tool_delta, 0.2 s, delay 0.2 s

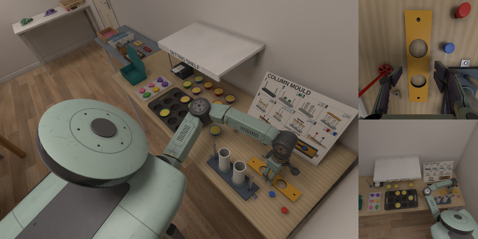R 275 902 419, 0 100 0, -81 0 -59, 74. Base. Camera 1764, -13 73 67, 98 18 0

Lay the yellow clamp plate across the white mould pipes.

R500500523 B500500500
